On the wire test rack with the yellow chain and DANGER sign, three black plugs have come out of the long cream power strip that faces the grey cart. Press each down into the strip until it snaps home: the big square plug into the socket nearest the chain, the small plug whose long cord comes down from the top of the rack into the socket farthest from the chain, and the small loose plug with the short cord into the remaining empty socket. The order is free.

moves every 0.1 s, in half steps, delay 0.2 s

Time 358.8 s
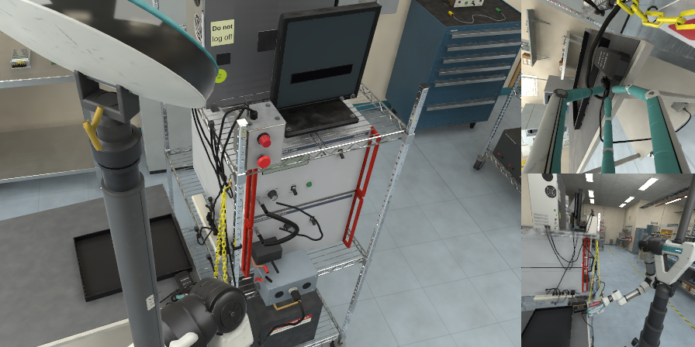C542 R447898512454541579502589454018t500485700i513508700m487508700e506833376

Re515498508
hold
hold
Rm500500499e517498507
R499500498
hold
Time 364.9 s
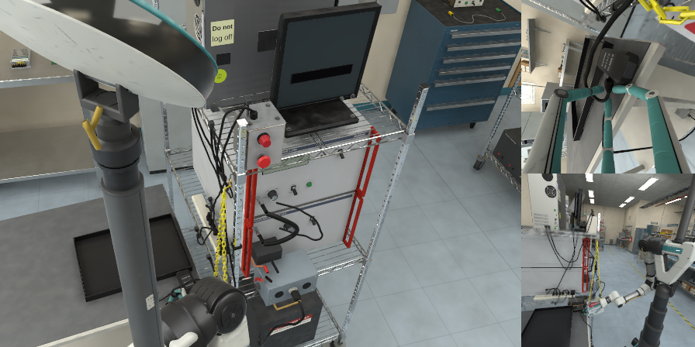C542 R444897518460541582501590456020t500484700i514509700m486508700e497835377

Ri501499500
Ri499499500
Ri498499499
Ri497499499e512502507
hold
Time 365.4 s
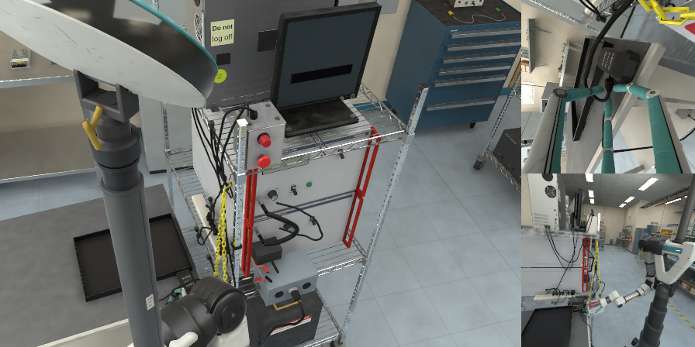C542 R444897518460541582501590456020t500484699i516508700m486508700e497835377

Ri499500500
Re511500508
hold
R499498498
hold
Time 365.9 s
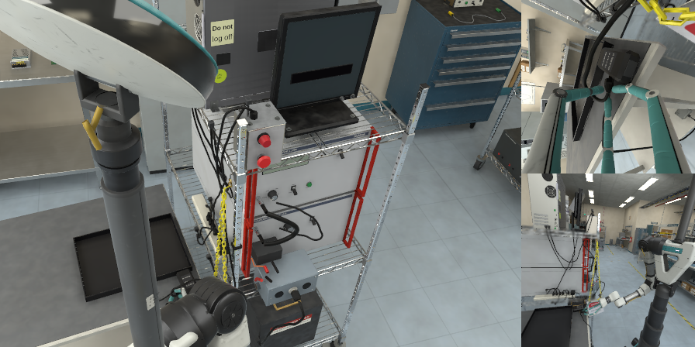C542 R444897518461541582501590456019t500484699i514508699m486508700e498835378

hold
R499496498499504503500
R499496498495510504500
R499496498495514507500e480502496
R500496500495516507500
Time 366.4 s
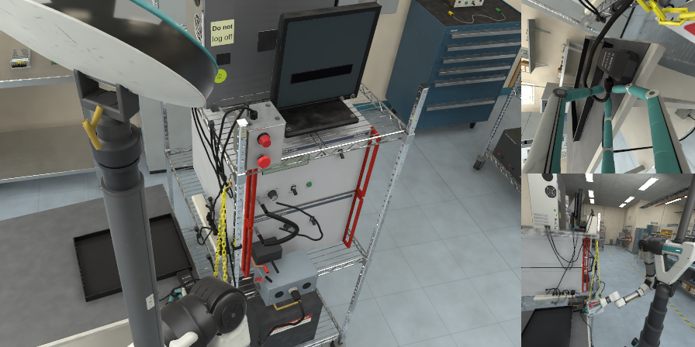C542 R444897518461541582500590455019t500484699i514508699m486508700e498835378

R502498499494516505500
R500498500494516505500e494500501
R500498500494516505500
R500498500495516503500
R500498500495512503500
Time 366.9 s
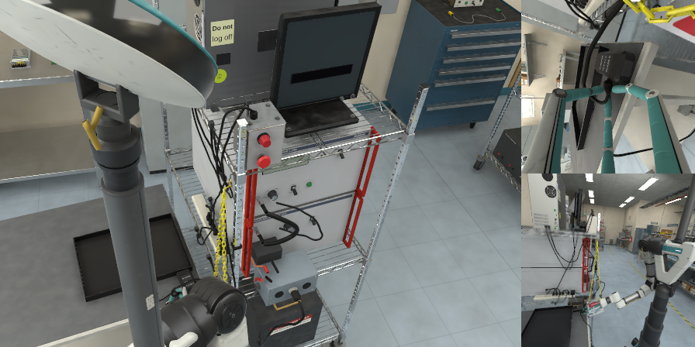C542 R445897518468543584492587452019t500484699i514508699m486508700e495835377

hold
hold
hold
hold
Rt500499500m501499499
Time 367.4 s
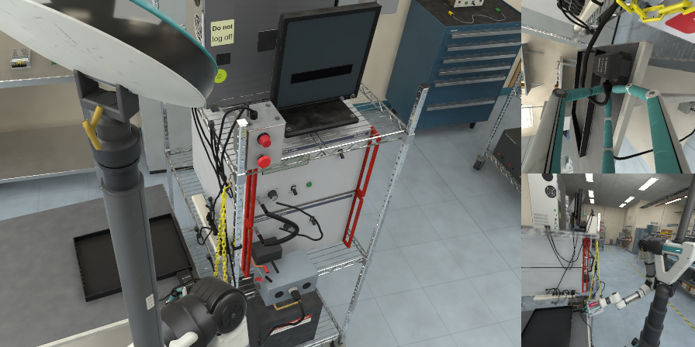C542 R445897519473545585487586451019t500484699i514508699m486508700e495835378

R500498500i499500500m502499499
R499500503t500504499i493496498m507496498
Rt500501500i498499500m501499500
Rt500503501i497498501m503498501
R500498500t500498501i502501501m503498501
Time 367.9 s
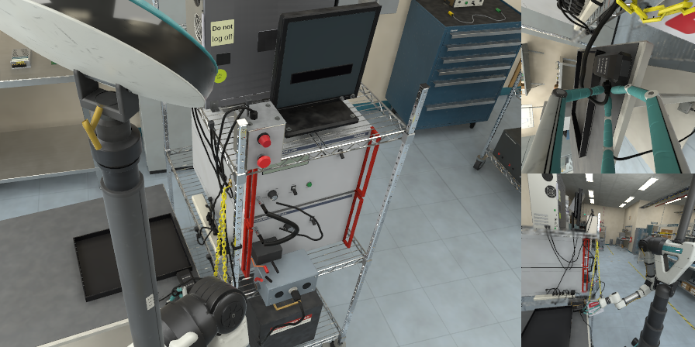C542 R445897519473545585487586450012t500486699i510506698m490506699e496835378

hold
Rm505497500
Rm505497500
Rt500504499i495497499m505497498
Rt500511497i486492495m512493494
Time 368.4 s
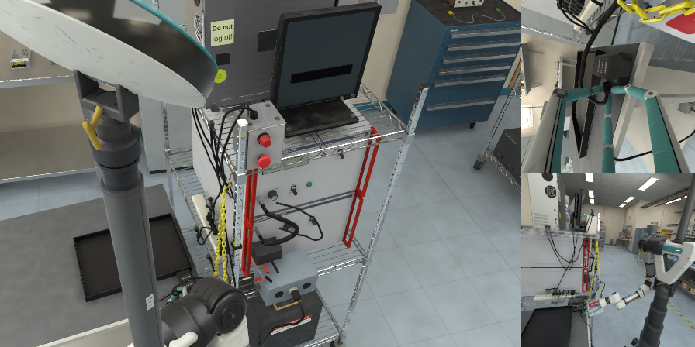C542 R445897519473545585487586450012t500484700i512507700m493504700e496835378

Rt500512496i486492494m513493493
Rt500513496i485491494m514491493
Rt500514496i484490493m515491493
hold
Rm515490493
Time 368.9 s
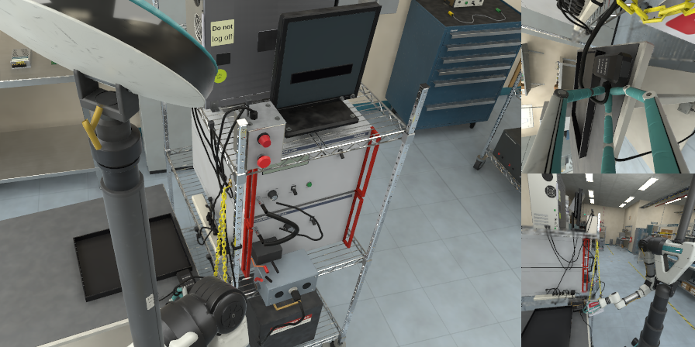C542 R446897519473545585487586450006t500487699i508506699m497503699e496835378

Rt500513495i484488492m515490492
hold
hold
hold
Rt500507498i492493496m508496496
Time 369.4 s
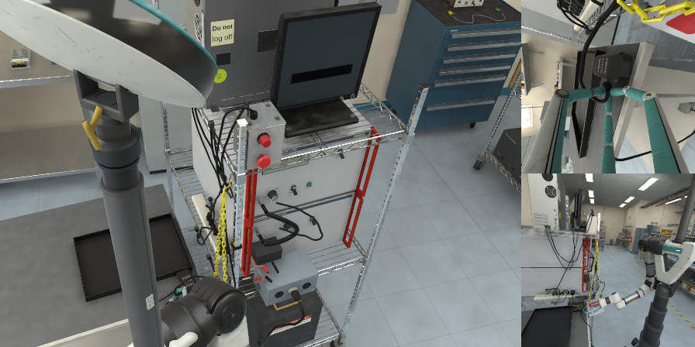C542 R445897519473545585487586451000t500490698i504505697m500500697e496835378

Rt500506498i493493497m507497497
Rt500502500i499496499m499502500
Rt500498501i505500501m491506502
Rt500496502i507501502m489508503
Ri506501501m490507502
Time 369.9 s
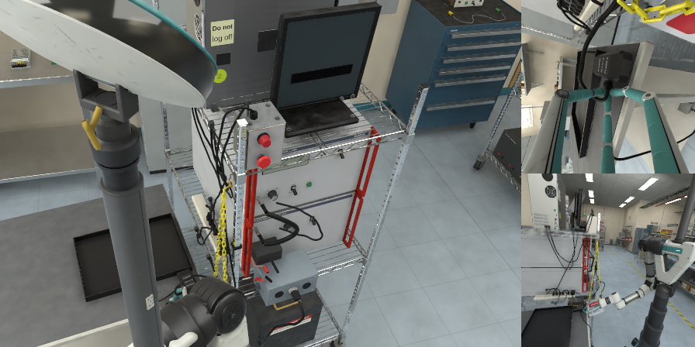C542 R445897519473545585487586451000t500490698i505506698m499500697e496835378

Rt500497501i505501501m496503501
Rt500496500i506502500m496502500
R501496497t500496500i506502500
Rt500498500i502501500
R501496497
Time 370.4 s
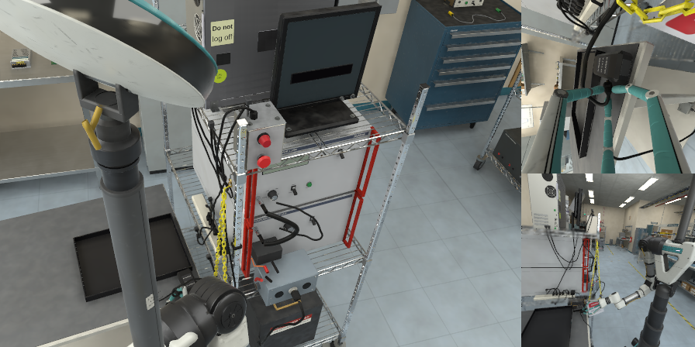C542 R446897519473545585487586450020t500484700i515508699m486508700e496835378

Ri498499500
hold
hold
Rt500503499i497499499m503498499
R500496496t500510497i488493496m513492496
Rt500504500i497498500m503498500
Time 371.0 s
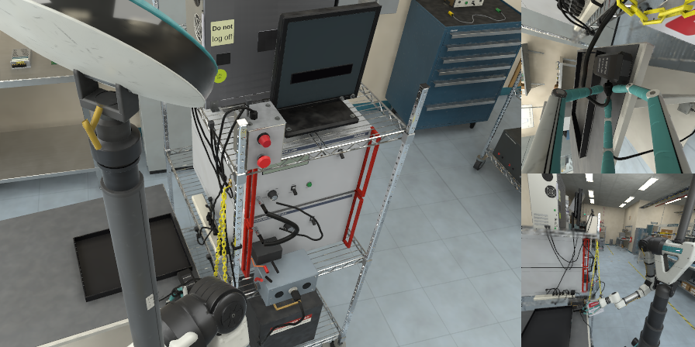C542 R446897519473545585487586450022t500482700i515508699m485509700e496835378

Rt500511496i486492494m515492494
Rt500522491i472484486m527485486
Rt500522491m527485486
Rt500513495i482489492m516491493
Rt500511497i485491494m513492495
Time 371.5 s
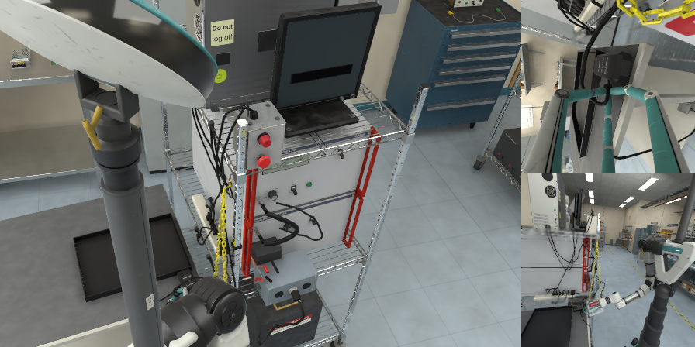C542 R446896519473545585487586450006t500490697i508506698m494504697e497835378

Rt500510497i486491495m512493495
Rt500510497i487491495m512493495
Rt500509497i488492495m510494496
Rt500507498i490493496m508495497
Rt500506499i492494497m507496498
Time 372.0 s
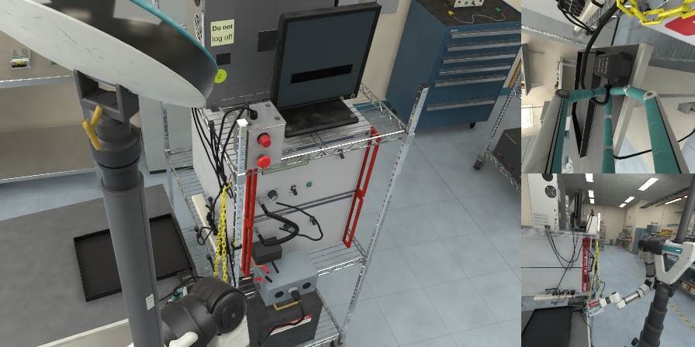C542 R446896519473545585487586451006t500490698i508506698m493504697e497835378

Rt500505499i493495497m506497498
Rt500504499i494496498m505497499
R497494495t500503499i496497499m503498499
R495488494i497497499m503499499
R493484490
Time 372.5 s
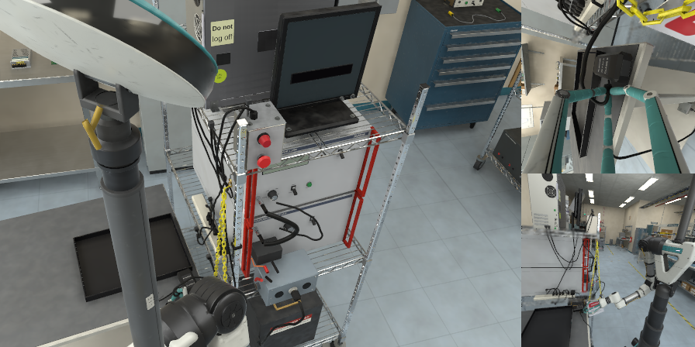C542 R446896519473545585487586451007t500489699i509506698m492504698e497835378

R493480490t500502500i497497499m501499500
R493482490t500501500i498498500
R493484490i499498500
R497488493m501500500
hold
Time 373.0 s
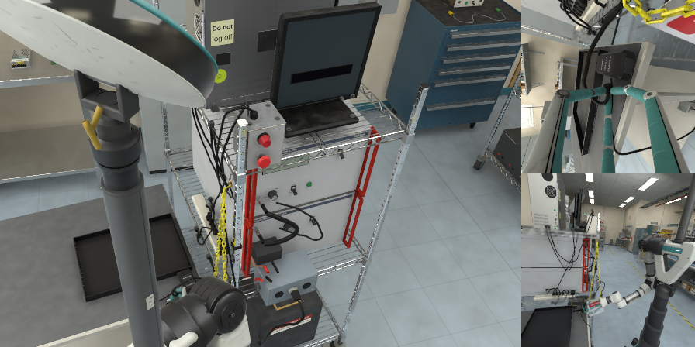C542 R445894518473545585487586451009t500489699i509507699m492505699e499834378

Rt500501500
hold
hold
R499502498
R499508498
R499512498503500501500
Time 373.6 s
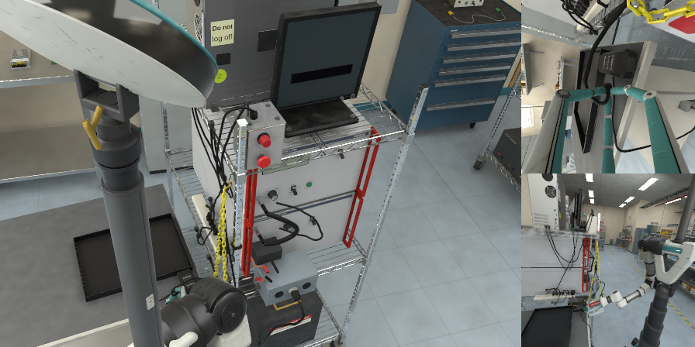C542 R445893517473545585487586451009t500488699i509507700m491505699e501834377

R498514496
R498512496
R498508496i499498500m500500499
R499506498501498497500t500499500i500499500m499501500
R501504497503494496500i502500500m498501500
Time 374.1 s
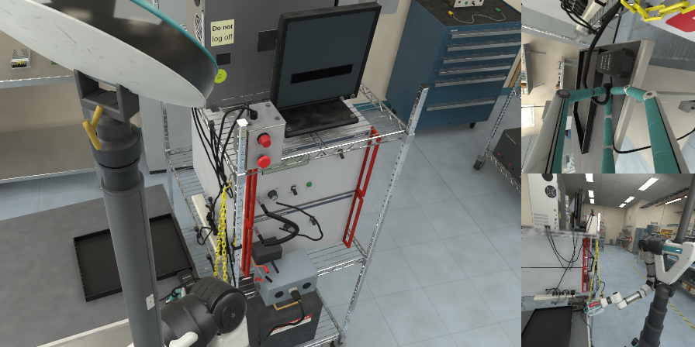C542 R444895517473544586487586451009t500488699i509507700m491505699e494834375

R499502498505488493500t500495500i505502499m495503500
R499502498508484489500i505502500m495503500
R499502498509480487500m495503500
R500502500509476487500m498501500
R501500502510476484500
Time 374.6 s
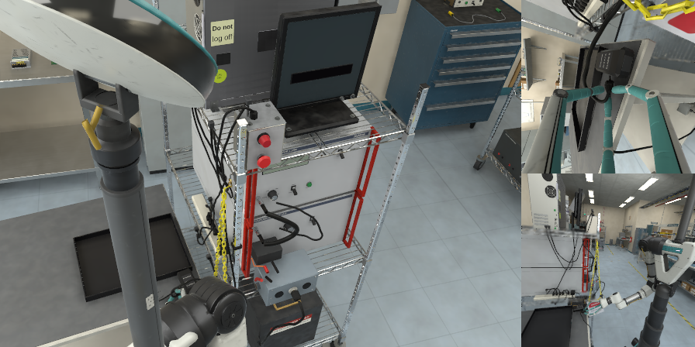C542 R444896517470543585492588453019t500484699i514508699m487508699e492834375

R501500502511478486500
R500500500508484489500
hold
hold
hold
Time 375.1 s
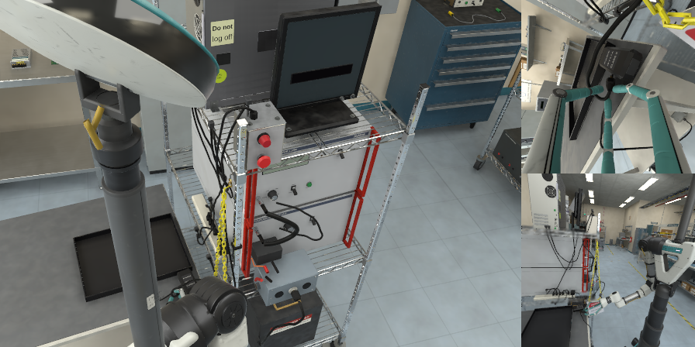C542 R444897517462541583507591458022t500483699i515509700m485509699e494835376

hold
R499498498498504496500
R500498500497510495500
R501498502497514493500
R501498502496516491500
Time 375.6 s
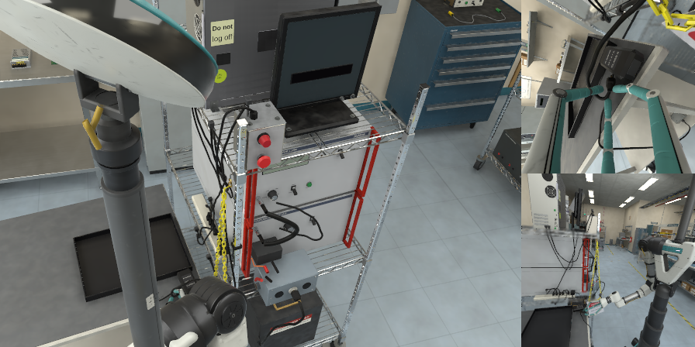C542 R444897517461541582508591459022t500483699i515509700m485509699e494835376

R502498504496514491500
R502498504496514491500e565502542
R501502502496512491500
R497502504496512491500
hold
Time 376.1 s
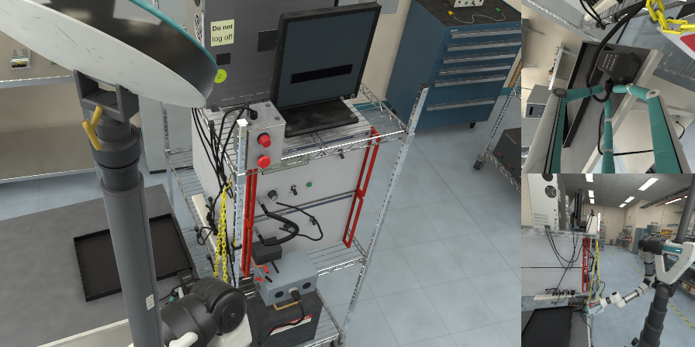C542 R445897518471545585509589456022t500483699i515509700m485509699e504835381

hold
hold
hold
hold
R497496499t500501500i499499500m502499500
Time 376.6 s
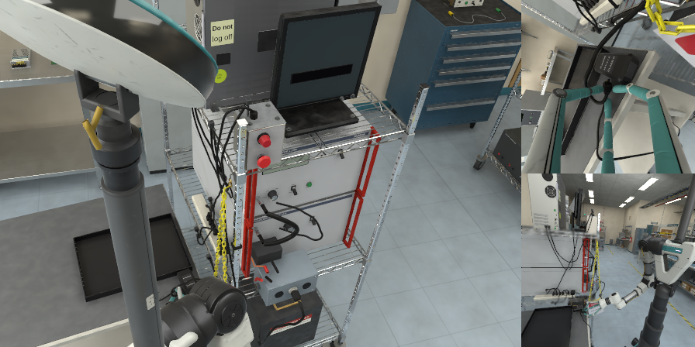C542 R445897519477547585510588454022t500483699i515509700m485509699e506835384

R497494499t500504499i495497498m504497499
Rt500502500i498499500m501499500
Rt500501500i498499500m502499500
R499496498t500505499i494496498m507496498
Rt500507498i492495497m508495497
Ri493496497m507496497
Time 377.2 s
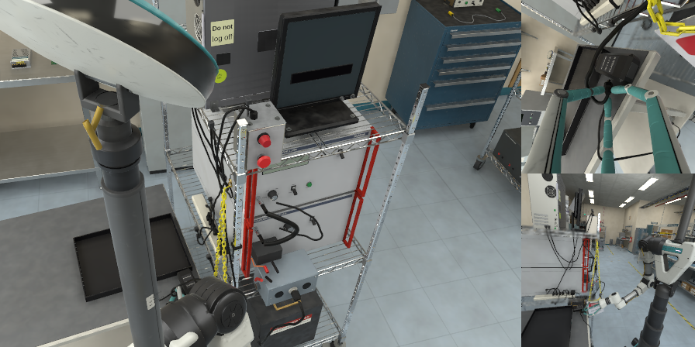C542 R445897519477547585510588454015t500486699i511507699m488507699e506835384

Rt500505498i493496498m506497498
hold
Rt500503499i496498499m503498499
hold
hold
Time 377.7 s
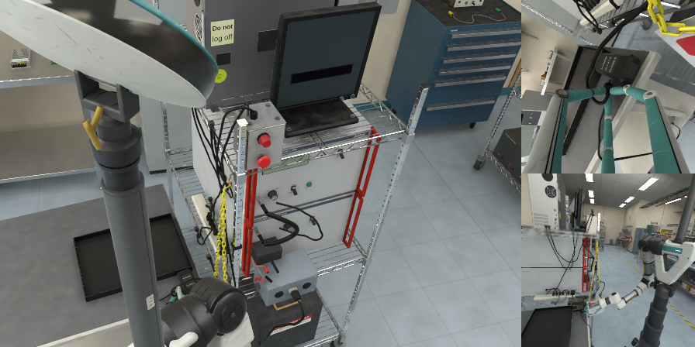C542 R445896519477547585510588454009t500489698i509505699m491505698e506835384

R498486501498502501500t500506498i492495496m508496497
R498476501495504503500t500509497i488493495m511494496e520498513
R496468502491504504500e527498520
R496466500488504503500t500509497i488493495m511494496
R495468498488504503500
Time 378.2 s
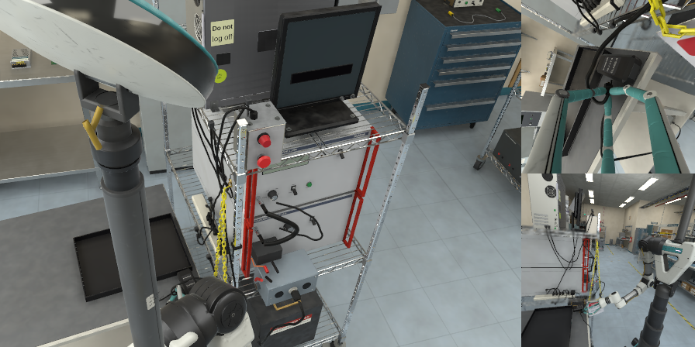C542 R445894519478548585509588453007t500489698i508505698m491505698e507835385

R496472495490504503500
R496482497493502503500
R496488497
hold
hold
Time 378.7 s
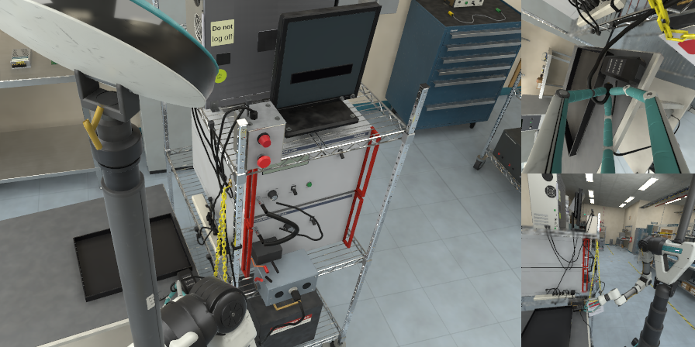C542 R445890519479553582506585447007t500490698i508505698m491505698e512835388

hold
hold
R499492503493504508500
R499488507484508517500
R496482511476514523500
R494480512470516526500
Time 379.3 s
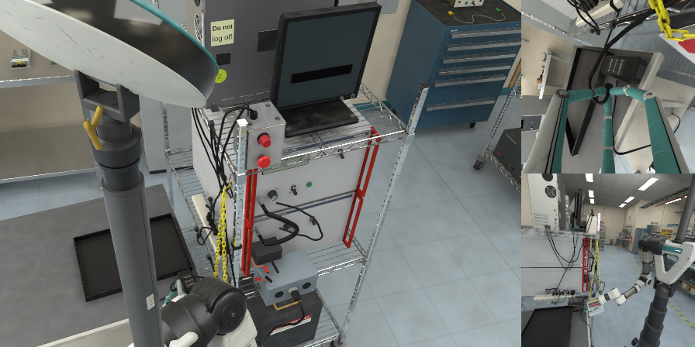C542 R444889520478554581503584445007t500490698i508505698m491505698e513835389

R493478512468518526500e506504544
R494476514468520526500
R494476516468524526500
R496476515467526525500
R495476518467526525500
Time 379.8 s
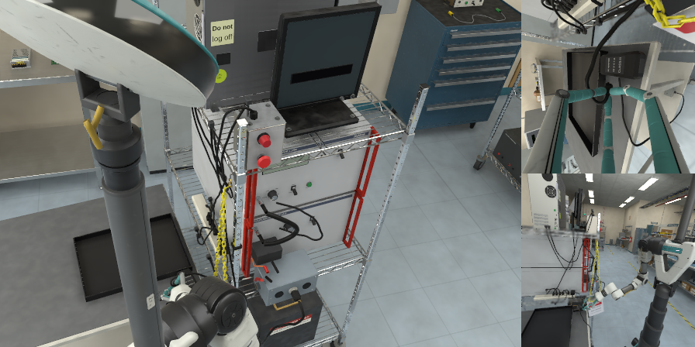C542 R444886522477565573482570431007t500490698i508505698m492505698e515835397

R495476518467528525500
R495476518468530522500
R495476518470530521500
R495478518471532518500e444514536
R498478519472534520500e439514534
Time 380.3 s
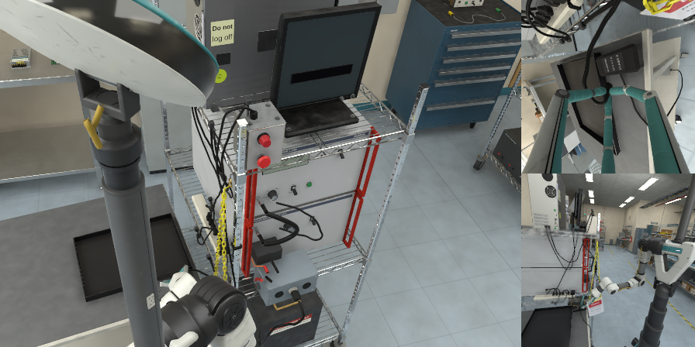C542 R443883525478575562458550424007t500490698i508505698m492505698e511837404

R498478519474536519500
R498476519474536519500
R498478519476536518500
R499478521477538518500
R501480520479538517500
